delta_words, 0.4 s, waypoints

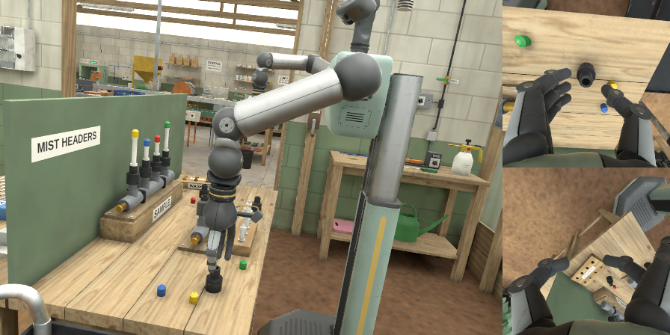R 38 199 1797, -1 100 0, 69 0 -72, 47, tips 0 -33 129, 23 103 129, 0 31 130, -23 103 129. L -35 402 779, 0 100 1, -13 1 -99, 47, tips 0 33 145, 23 -31 147, 0 -32 147, -23 -31 147. Base. Camera 483, 3 22 97, 99 -12 0

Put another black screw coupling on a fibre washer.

R right 0 tipaway 0 close 1t500500500i500500500m500500500r500500500 L right 3 down 54 away 3 tipaway 0 open 1t500501499i500500500m500500500r500500500 B500500500
